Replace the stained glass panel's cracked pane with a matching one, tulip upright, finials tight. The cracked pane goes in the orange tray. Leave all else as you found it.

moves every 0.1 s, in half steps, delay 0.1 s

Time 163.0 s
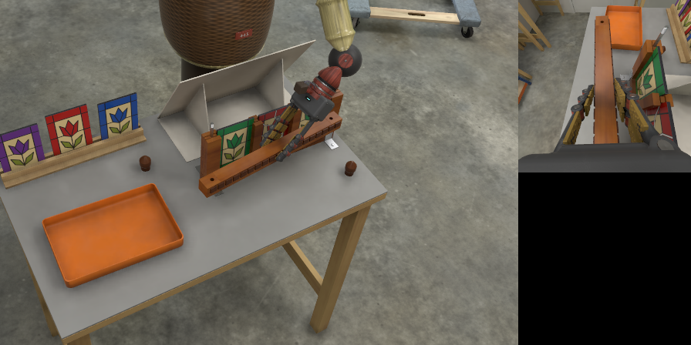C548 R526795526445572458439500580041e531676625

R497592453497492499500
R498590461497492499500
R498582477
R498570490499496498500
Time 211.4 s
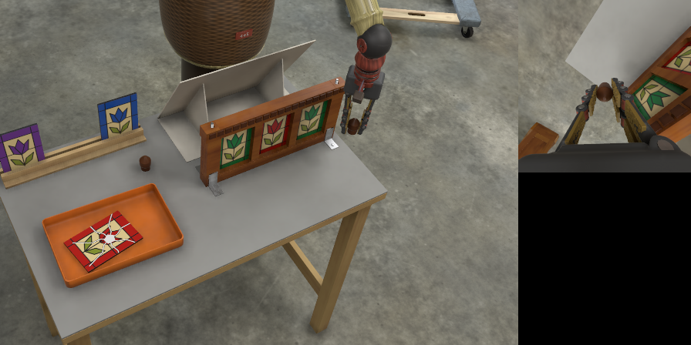C548 R579789559501600499403501523029e535659635

R480390544501456502500
R477394547503456501500
R472412561503456501500
R465434575501456502500
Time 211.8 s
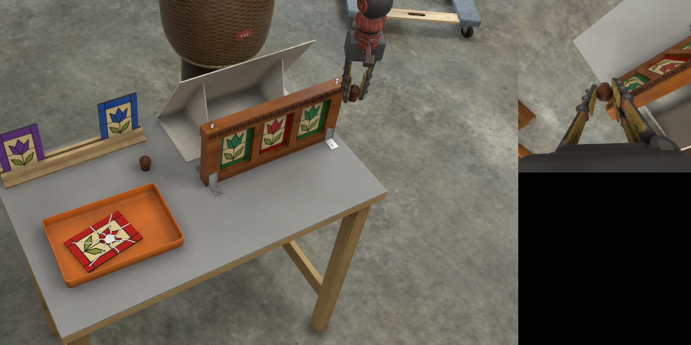C548 R575769569501600499400501493029e528644647

R462462583501458502500
R463484580501464502500
R473512556503476501500
R486532528
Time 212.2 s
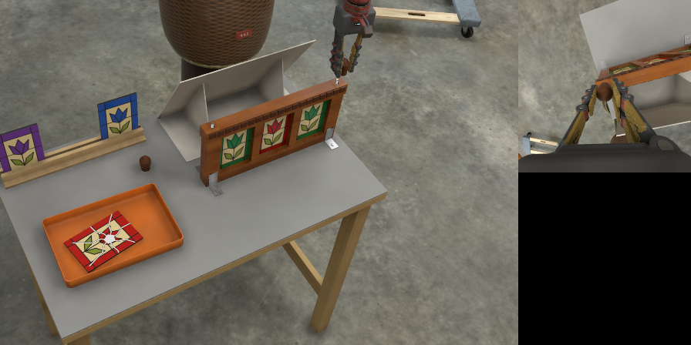C548 R569765584500600499405500469029e523635657

R494534507502496499500
R498524501
R496506502
R495498504
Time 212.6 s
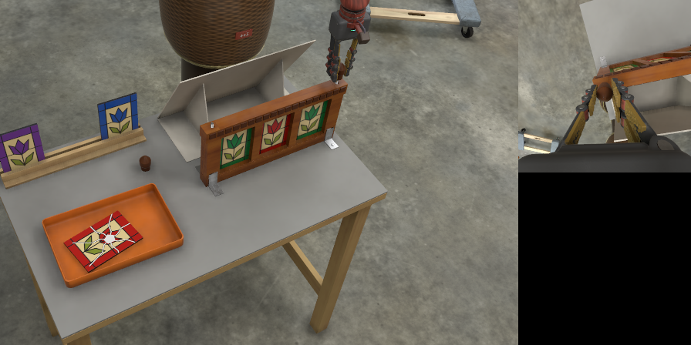C548 R569771585500600500406500467029e524637656

R495494504
hold
hold
R498504501
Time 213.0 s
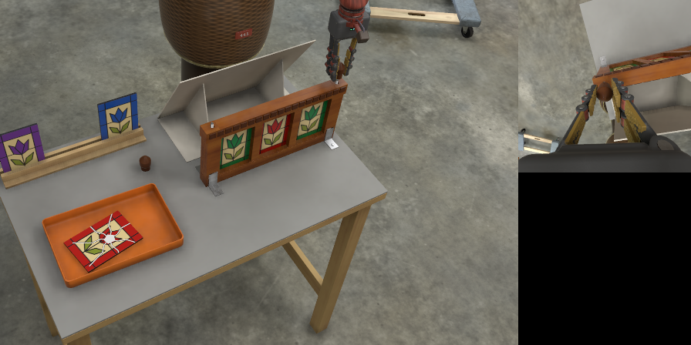C548 R569771585501600500406501467029e524637656

R496508502
R495514502
R496516502
R496512502
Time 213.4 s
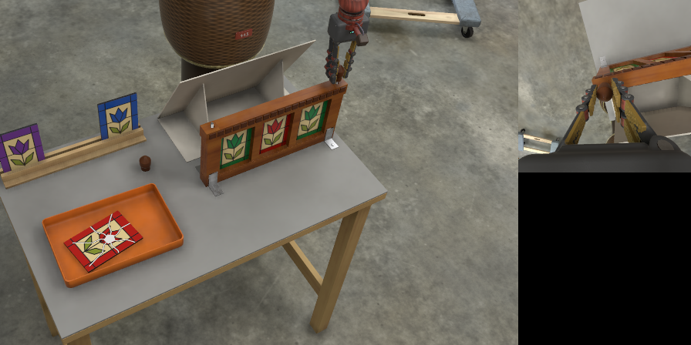C548 R568773585501600500406501467029e524638655

hold
hold
R496500502
R496492502
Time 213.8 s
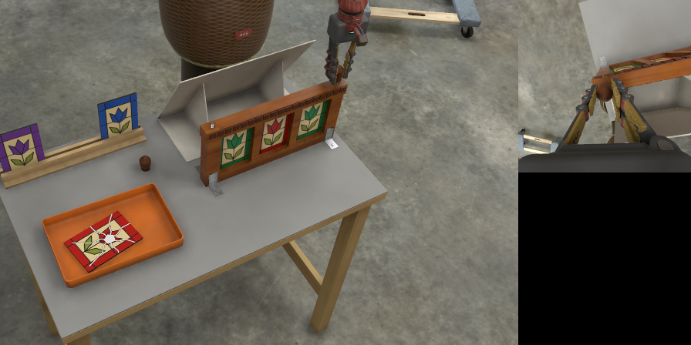C548 R568773585501600500406501467029e524638655

R497490499
R497492499
R496502502
R496512502
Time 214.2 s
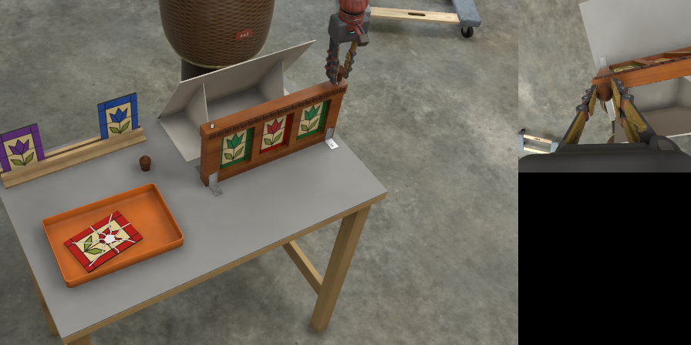C548 R569773585501600500406501467029e524638655

R498510501
Re504524494
R496498500
hold
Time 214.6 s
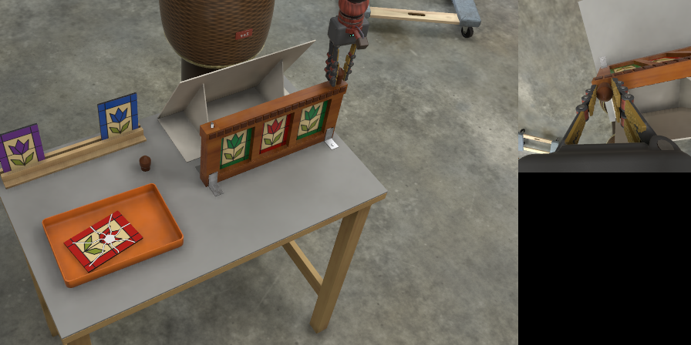C548 R569775585500600500406500467029e525640655

hold
R496498500
R496502500500508500500
R496502500500550500500
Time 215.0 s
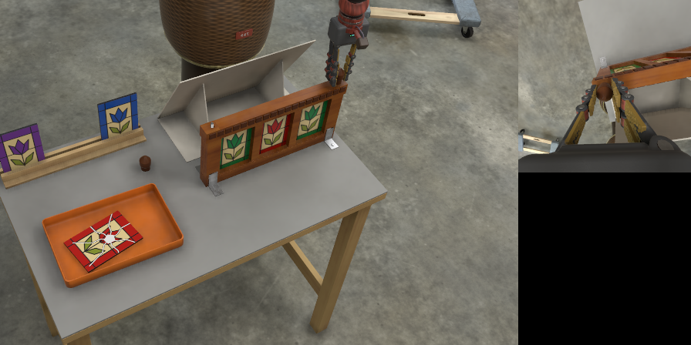C548 R569775585500600500405500469029e525640655

R496502500502596499500
R496502500502622499500
R496502500504626498500
R496502500502628499500
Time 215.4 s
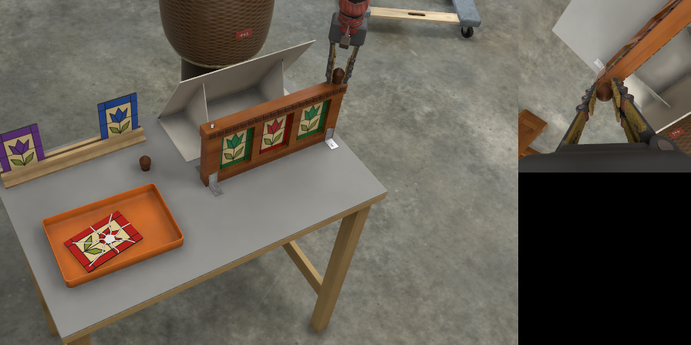C548 R569775585500600500409500542029e525640654

R496502500502628499500
R497502499502628499500
R497502499502628499500
R497502499502628499500
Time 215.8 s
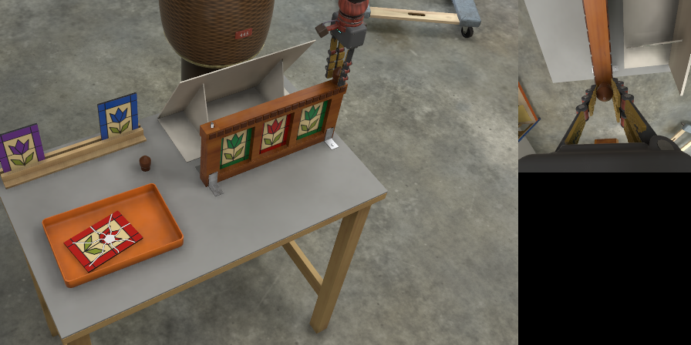C548 R569775585500600500476500597029e525640654

R497502499504626498500
R497500499503628497500
R497500497503628497500
R498500496502628499500
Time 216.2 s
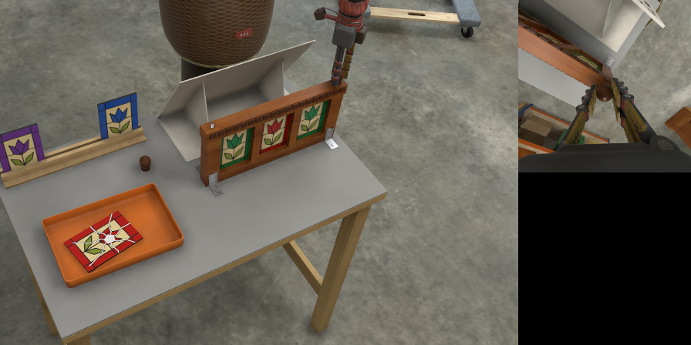C548 R569775585500600500561500579029e525639654

R498500496504628498500
R498500496501628497500
R496500495501628497500
R496500495501628497500
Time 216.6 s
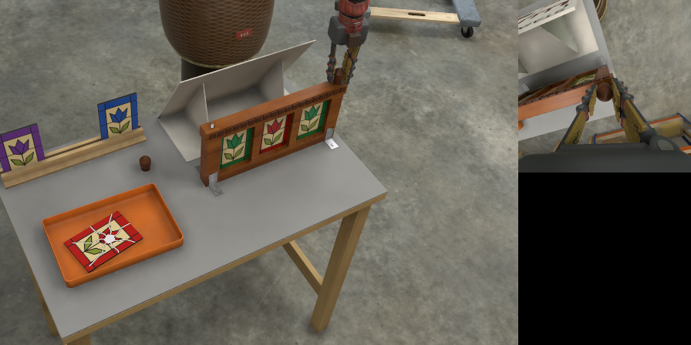C548 R569775586500600500600500502029e525639654

R496500495501628497500
R496500495501628497500
R496500495501628497500
R494500496502628499500
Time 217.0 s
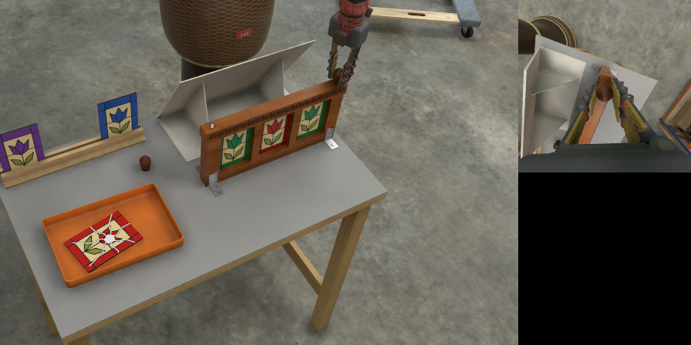C548 R569775586500600501564500423029e525639654

R494500496500628500500
R494500496502628499500
R494500496502628499500
R493500499502628499500
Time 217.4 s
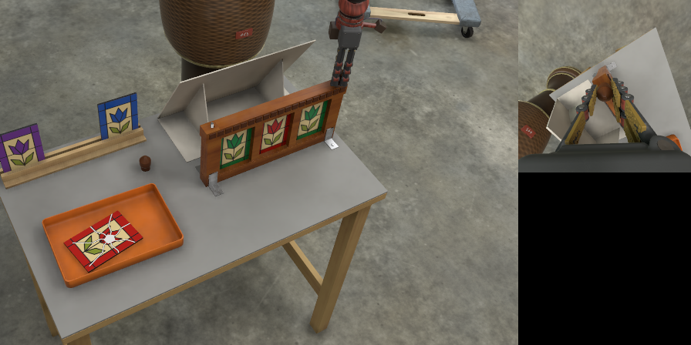C548 R569775585501600500480500402029e525639654

R493500499504618500513
R493500499504578500500
R493498499502532499500
Re500520500
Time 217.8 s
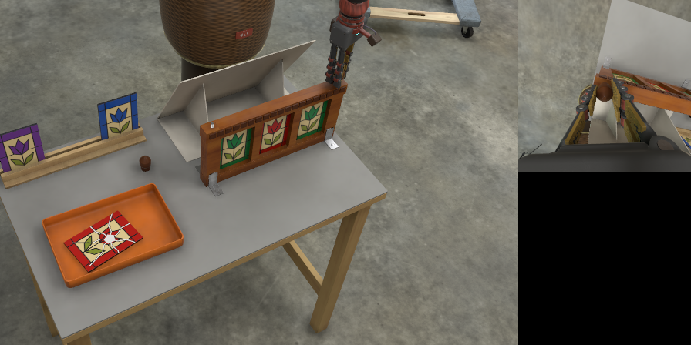C548 R569775585500600500430500428030e525639654

hold
R496498502
R499496503500492500500
R500496504498452501500
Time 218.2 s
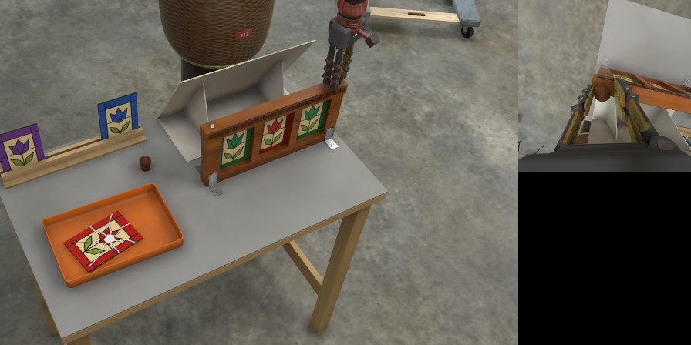C548 R568776585500600500432500427042e525640654

R499496503498406501500
R496496502498380501500
R496498500498374501500
R496498500497374499500
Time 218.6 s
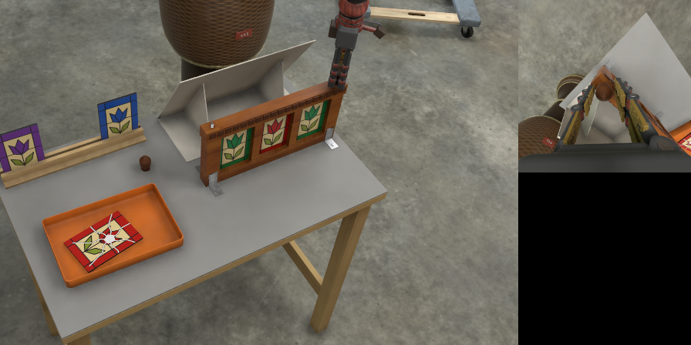C548 R569776585500600500500500400042e525640654

R496496502498374501500
R496496502498374501500
R498496501498374501500
R498498501498374501500
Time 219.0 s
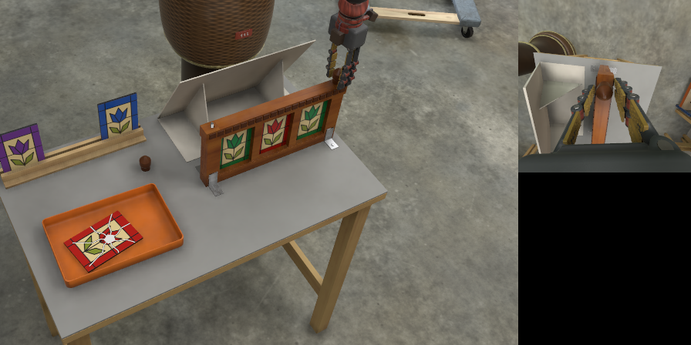C548 R569776585500600500578500438042e525640654

R498496501498374501500
R496496502498374501500
R496496500497374499500
R496496500497374499500
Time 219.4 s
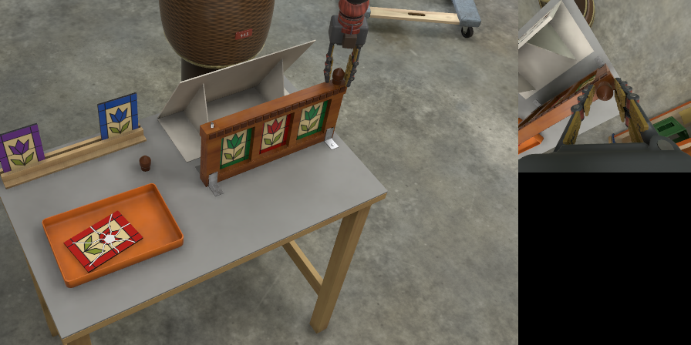C548 R569776585500600500598500522042e525639654

R496496502498376501500
R498496501498376501500
R498498501498374501500
R498498501498374501500
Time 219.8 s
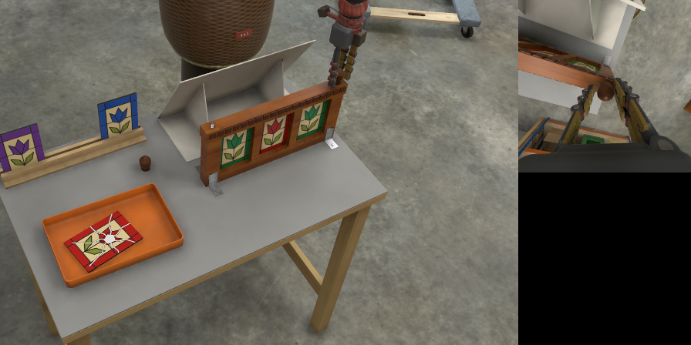C548 R569776585500600500544500590042e525640654

R496498502498374501500
R496496502497374499500
R496496502497374499460
R496496502496374500460
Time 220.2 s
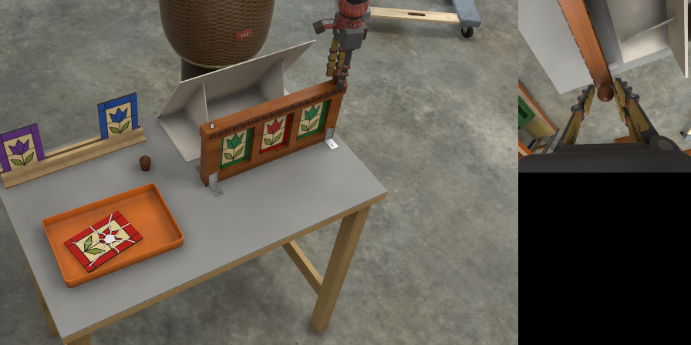C548 R569776585500600500458500591042e525639654

R496498502496382502460
R496498502498424501500
R498496501500478500463
R498496501502546499500
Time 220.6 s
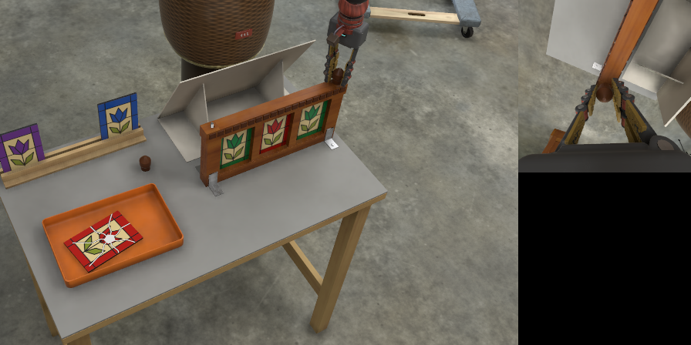C548 R569776585500600500417500556030e525639654

R498496501502596499500
R498496501502622499500
R498496501502626499500
R497496499504626498500
